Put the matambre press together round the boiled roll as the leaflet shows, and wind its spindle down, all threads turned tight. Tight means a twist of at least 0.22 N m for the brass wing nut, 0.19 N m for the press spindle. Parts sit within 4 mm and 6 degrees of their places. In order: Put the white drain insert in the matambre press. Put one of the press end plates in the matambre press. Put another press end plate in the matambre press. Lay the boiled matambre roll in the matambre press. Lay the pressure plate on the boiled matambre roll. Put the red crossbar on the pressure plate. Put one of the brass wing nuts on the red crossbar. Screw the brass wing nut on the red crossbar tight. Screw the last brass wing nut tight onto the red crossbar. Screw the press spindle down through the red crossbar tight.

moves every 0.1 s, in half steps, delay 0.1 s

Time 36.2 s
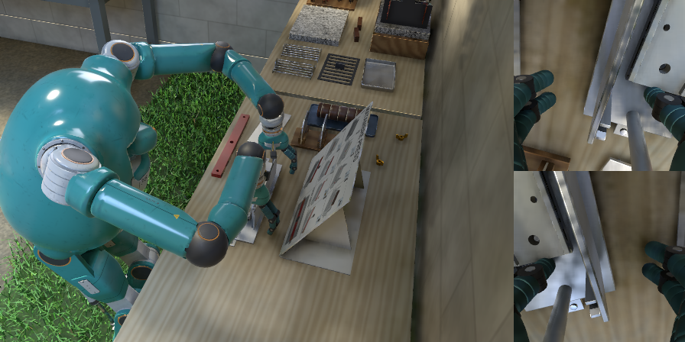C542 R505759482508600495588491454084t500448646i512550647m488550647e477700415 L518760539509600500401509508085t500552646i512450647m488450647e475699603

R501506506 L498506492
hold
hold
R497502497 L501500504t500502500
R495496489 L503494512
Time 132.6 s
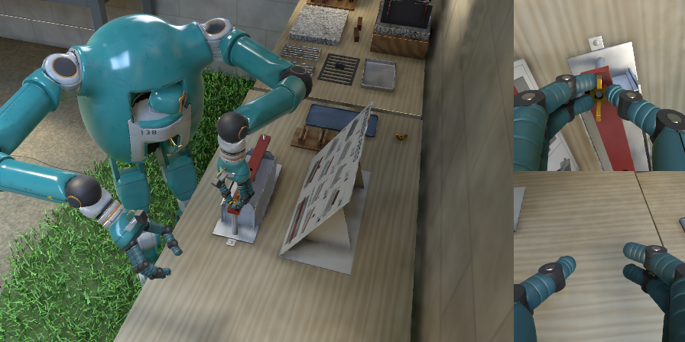C542 R454722420573561471463500407045t500469646i512530646m488531646e345692469 L488734479499600499418500557008t500514645i512490645m488488645e530684542

L506496500t500499500i500500501m500501500
L511494501t500501500i500498500m500499500
L515494502500500498500t500502500i500497500m500497500
L517496504t500502499i500495500m500495500
L513496503t500506499i500490501m500491501
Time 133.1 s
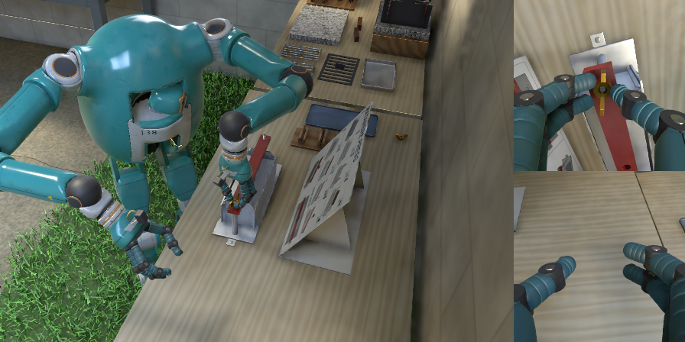C542 R454722420573561471463500407045t500469646i512530646m488531646e345692469 L490733480500600500418500557016t500520646i512487645m488485645e531683542

L509498504t500511499i500486501m500488501
L507498504t500511499i500488501m500490501
L507496504t500505500
L509496504i500496500
L527498501500494500500m500498500
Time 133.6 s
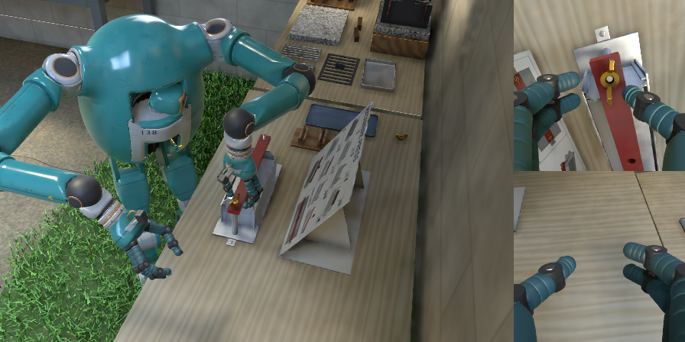C542 R454722419573561471463500407045t500469646i512530646m488531646e345692469 L492732481500600500418500557040t500530645i512473646m488474646e532683544

L544500493500486500500t500499500
L539500476500482500500
L525502461500482500500t500497500
L499500455500484500500
L473500459500484500500t500496500
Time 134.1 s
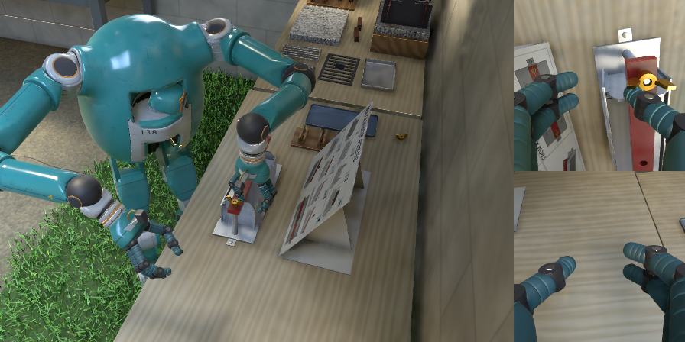C542 R455722420573562471463500407045t500469646i512530646m488531646e345692469 L500732475500600500411500546042t500531646i512472646m488472646e532682543

L453500479500484500500t500497500
L448502505498484500500
L456502532498484500500t500502500
L475502550500484500500
L503502553500484500500t500504500
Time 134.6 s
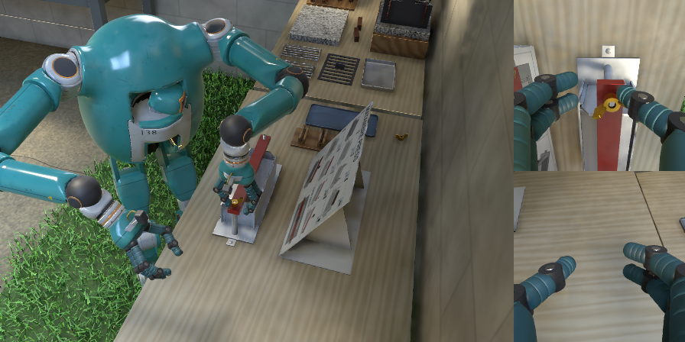C542 R454722419573562471463500407045t500469646i512530646m488531646e345692469 L489732477500600500405500531037t500526645i512472646m488472646e528683540

L528502547500482500500t500504501
L546502528500482500500t500503501
L553500505500484500500
L545500481500484500500
L528500462500484500500t500497499
